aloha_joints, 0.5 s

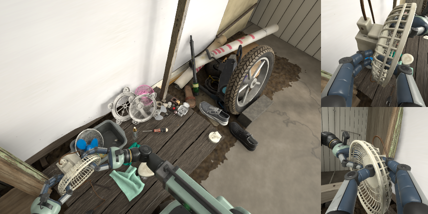R joints -3 83 30 111 -62 -25, 605 66 541, 45 86 26, 86 -49 16, 0, tips 0 7 138, 12 16 149, -12 16 149. L joints 23 100 48 65 -81 2, 609 168 515, 55 -74 -39, -83 -51 -20, 10, tips 0 14 145, 12 -12 147, -12 -14 146. Torso joints 19. Camera 250 83 1340, 36 -43 -82, -68 -72 8
[0.399, 1.745, 0.048, 1.133, -1.421, 0.038, 0.08, 0.000, 0.014, 0.145, 0.012, -0.012, 0.147, -0.012, -0.014, 0.146, -0.061, 1.456, 0.030, 1.935, -1.088, -0.444, 0.00, 0.000, 0.007, 0.138, 0.012, 0.016, 0.149, -0.012, 0.016, 0.149, 0.019]

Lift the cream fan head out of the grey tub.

[0.398, 1.746, 0.048, 1.133, -1.422, 0.038, 0.01, 0.000, 0.013, 0.145, 0.012, -0.004, 0.146, -0.012, -0.006, 0.146, -0.064, 1.453, 0.030, 1.950, -1.090, -0.453, 0.00, 0.000, 0.026, 0.123, 0.012, -0.016, 0.131, -0.012, -0.017, 0.132, 0.020]
